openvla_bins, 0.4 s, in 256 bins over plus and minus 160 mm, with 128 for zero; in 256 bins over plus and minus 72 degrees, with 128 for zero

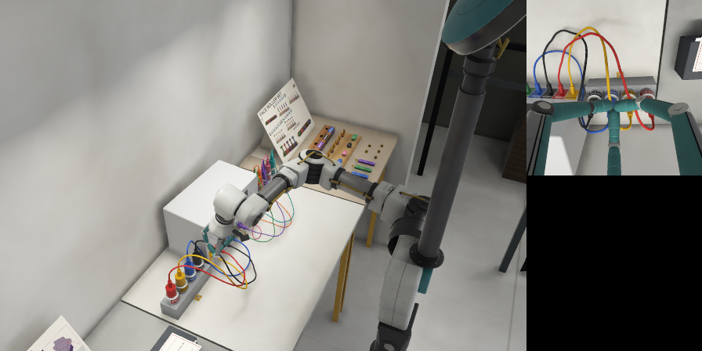R -160 255 1621, -22 64 74, -86 24 -46, 2, tips 0 -9 196, 5 3 195, -5 3 195. Base. Camera 2341, 0 -79 -62

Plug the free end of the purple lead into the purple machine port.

99 113 145 116 151 139 35 128 112 134 148 139 137 108 139 137 128 128 128
